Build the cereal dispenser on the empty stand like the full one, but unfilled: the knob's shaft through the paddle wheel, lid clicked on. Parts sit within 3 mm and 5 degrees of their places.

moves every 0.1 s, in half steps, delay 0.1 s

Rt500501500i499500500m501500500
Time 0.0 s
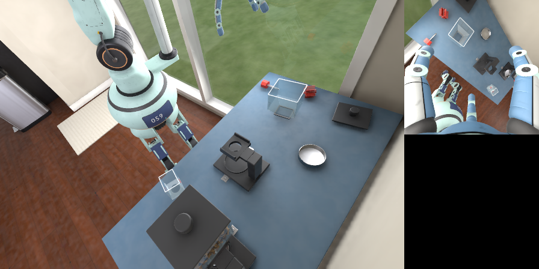C551 R519568407530590467452485414142t500418647i571541647m429541647e417483414

R505510489499494504500t500512500i490494500m510494500
R511524471497484510500
R520542448497470515500t500511499i491495499m509495499
R525554427496460519500t500507499i491495499m509495499
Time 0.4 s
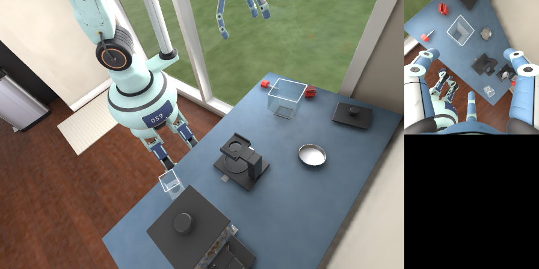C551 R520571403528591469460481410126t500429647i561535647m439535647e419484414

R524562411495454521500t500506500i490495500m510495500
R519566403493452520500t500505500i490494500m510494500
R513564399494454515500t500506500i489494500m511494500
R506560394494456513500t500507500i490494500m510494500
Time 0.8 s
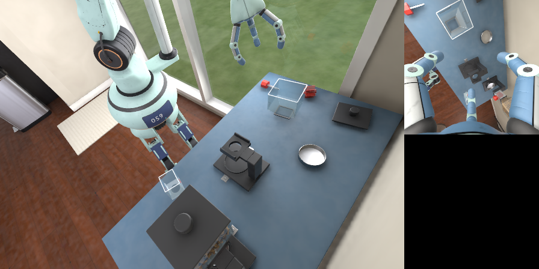C551 R525585383524594475496476403105t500436647i551530647m449530647e430486410

R499556391491458509500t500508500i490494500m510494500
R493554392490460507500t500508500i490494500m510494500
R486554392490462507500t500508500i490494500m510494500
R480552393488466506500t500509500i490494500m510494500
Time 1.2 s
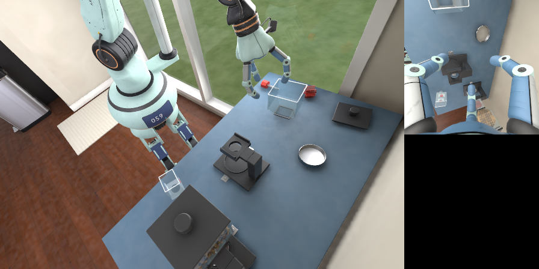C551 R524598360524595478528472408080t500446646i539523647m461523647e439491402

R473548393487468505500t500509500i490494500m510494500
R467546394487468505500t500512500i490494500m510494500
R462544395485470507500t500512500i489494500m511494500
R455544397484470508500t500512500i489494500m511494500
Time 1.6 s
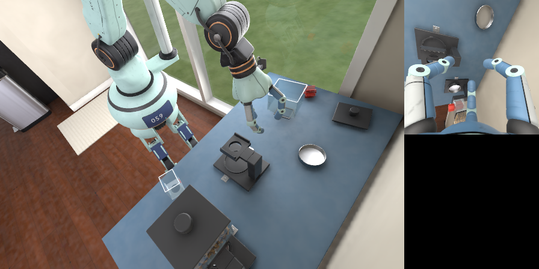C551 R518609336526594477550466420055t500458647i528516647m472516647e443496392

R450542401483472507500t500512500i489494500m511494500
R444540402483474507500t500512500i495497500m505497500
R443536408484478508500t500512500i496497500m504497500
R443532418484480508500t500507500i498499499m502499499
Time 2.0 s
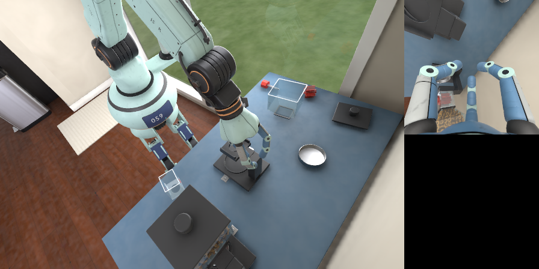C551 R506618315526592472567462437029t500473647i517510647m483510647e444501382

R452526437488484506500t500506497i489493495m511493495
R467516460492490504500t500505500i499499500m501500500
R482508480495496504500t500507497i492495496m508495496
R493502493t500513495i486492492m514492492
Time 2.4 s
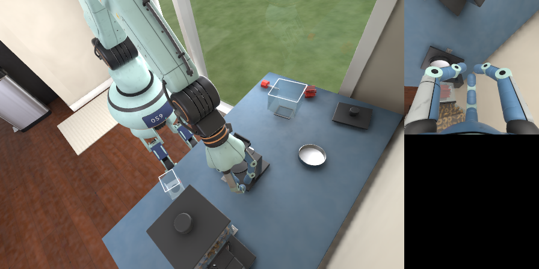C551 R498622302525591468575460447015t500481646i512507645m488507645e442505374

Rt500501500i499500500m501500500
Rt500496503i508505504m492505504
hold
hold
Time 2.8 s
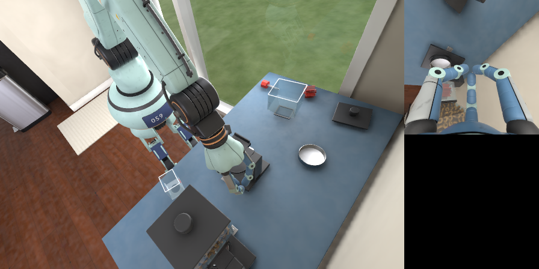C551 R497623302525591467575461447012t500484645i511506645m489507645e442505374

hold
B499503501
B499508503
B498514506
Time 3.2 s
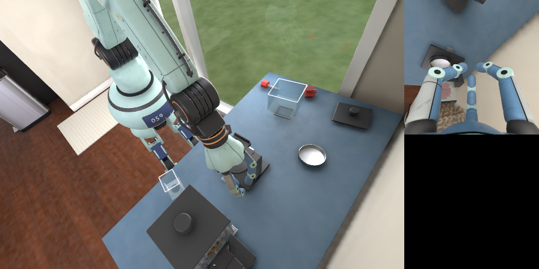C551 R498623303525591467575461447020t500482647i515509646m484509646e442505374

B496519508
B495523509
B495527511
B494531512
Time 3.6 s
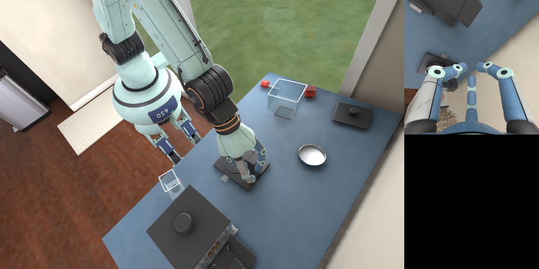C551 R506623312526591468576461449020t500482647i516509646m484509647e449505381

B494533513
B493534514
B493536515
B493536515
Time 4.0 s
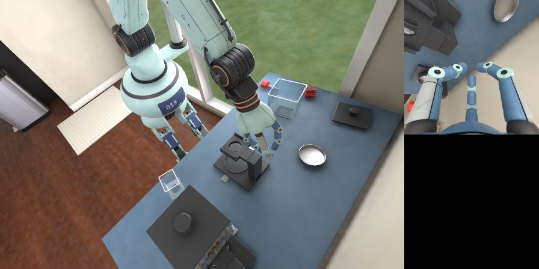C551 R521623327527591469579461452020t500482647i516509646m484509647e460505393

B493536515
B493535514
B494533513
B495529512
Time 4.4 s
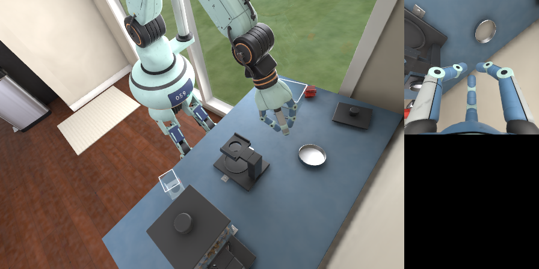C551 R535623344528591470581461456020t500482647i516509646m484509647e471505408

B495526511
B496521509
B497517507
B497513505
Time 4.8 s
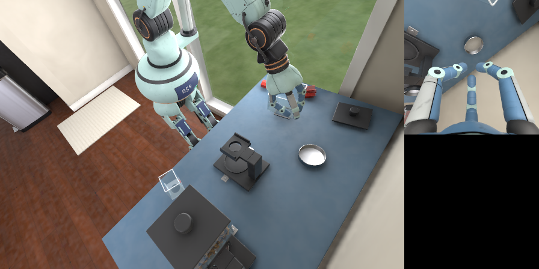C551 R545623356529591471582461458020t500482647i516509646m484509647e479505418

B498507503
hold
hold
hold
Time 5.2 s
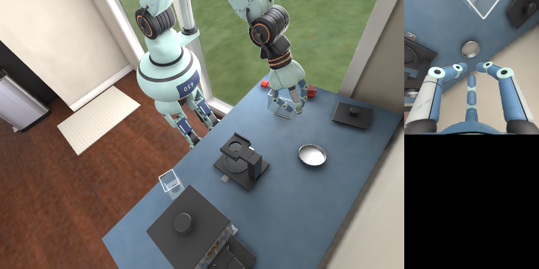C551 R547623359529591471582461459020t500482647i516509646m484509647e482505422

hold
hold
hold
hold
R500504500
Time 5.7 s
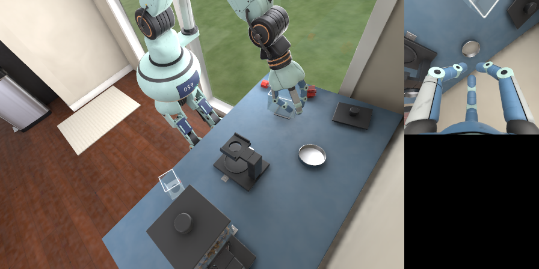C551 R547623359529591471582461459020t500482647i516509646m484509647e482505422

R499516502e499516502
R498532503e498534503
R498544503e498548503
R500548500500500500500e500550500
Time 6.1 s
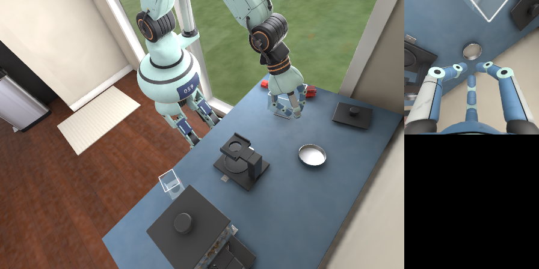C551 R546628359529591471582461459020t500482647i516509646m484509647e482509422

R501548498e500548500
R502540497e499542502
R501536498e499540502
R500536500e499538502
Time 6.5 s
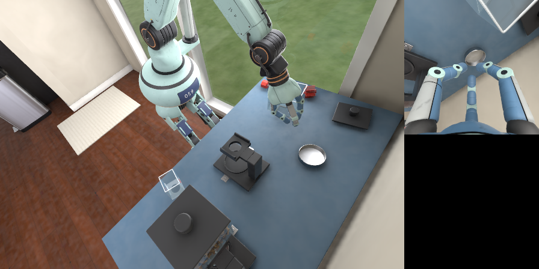C551 R547638359529591472582461459020t500482647i516509646m484509647e482520422

R500538500e499538502
R501536498e499540502
R501528498e495536504
Re495520504
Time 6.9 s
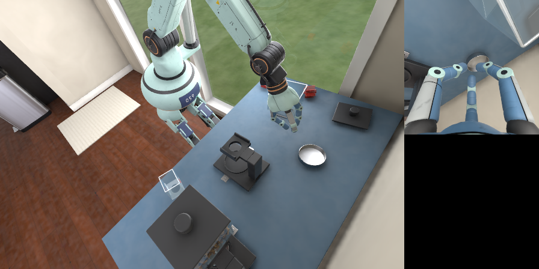C551 R547646359529591472582461459020t500482647i516509646m484509647e481528422

hold
hold
hold
hold
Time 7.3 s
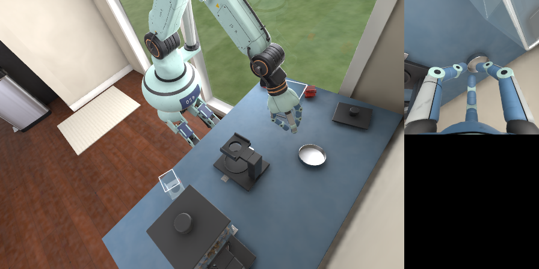C551 R547646359529591471582461459020t500482647i516509646m484509647e481531423

R504506471507502497500
R509512443512502494500
R514520439515502493500
R513524453513500495500
